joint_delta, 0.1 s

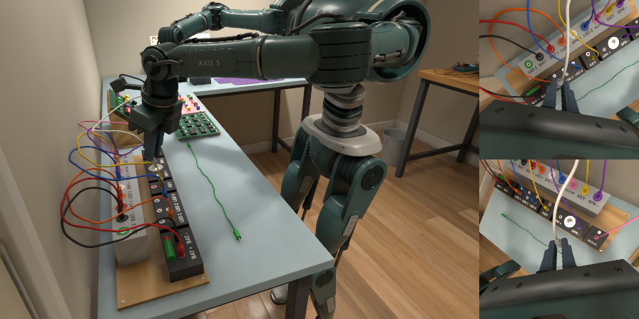R joints 94 55 -100 106 96 -56 6, 494 -172 1050, 22 41 -89, 69 -71 -15, 11. L joints 95 35 -100 82 95 -66 1, 575 142 1052, 20 -22 -95, -71 -70 1, 11. Torso joints 488. Base. Camera 609 776 1365, -31 -82 -48, -94 35 0

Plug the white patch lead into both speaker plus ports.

R465480518493460605575489 L464449531444478586552489 B500500500
